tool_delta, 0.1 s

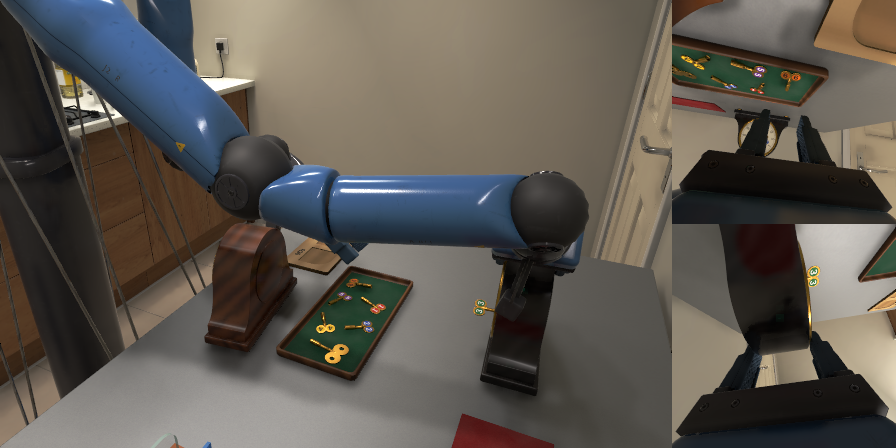R 272 338 589, 30 64 71, -92 0 39, 67. L 34 414 756, 68 66 -31, 42 0 91, 39. Base. Camera 493, 0 44 90, 100 0 0

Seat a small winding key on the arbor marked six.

R502501501499500501490 L506499505500496499500 B500500500
